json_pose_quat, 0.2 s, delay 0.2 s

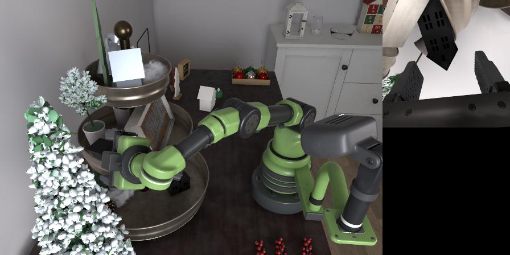R 414 219 1055, 67 -62 -40, 7 59 -81, 79. Camera 204 700 1468, 8 -82 -57, -100 -9 -1
{"arm": {"position": [0.414, 0.219, 1.055], "rotation": [0.335, -0.136, 0.825, -0.434], "gripper": 0.079}}

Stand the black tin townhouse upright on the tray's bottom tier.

{"arm": {"position": [0.438, 0.197, 1.045], "rotation": [0.339, -0.128, 0.818, -0.447]}}
